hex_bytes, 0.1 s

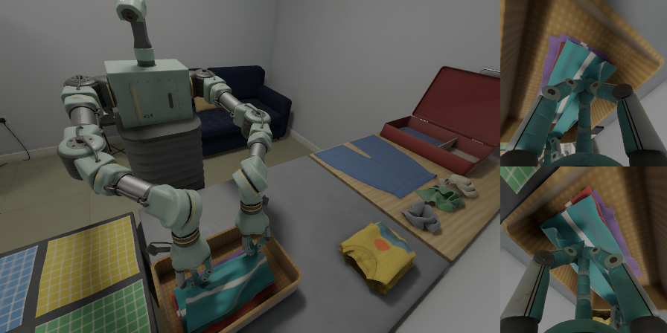R -95 582 253, 11 98 -18, 49 11 87, 0, tips 0 -11 146, 3 3 147, -6 4 146. L 56 580 351, 11 98 -19, 99 -11 3, 0, tips 0 9 145, 5 -3 146, -9 -3 146. Base. Camera 1492, 5 61 79, 100 -8 0

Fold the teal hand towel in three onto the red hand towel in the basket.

82C81C8247E3836801B5D80080080080080080080080080082B7DF82981B8307FEBBB800800800800800800800800800800800800
